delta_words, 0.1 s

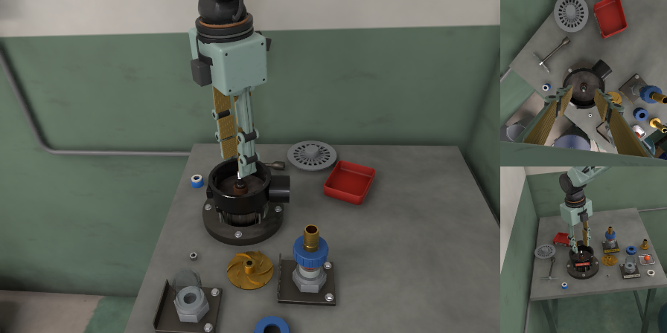R -53 462 635, 0 100 0, 51 0 -86, 60. Camera 1426, -4 61 79, 100 6 0

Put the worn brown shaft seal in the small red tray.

R down 2 tipaway 0
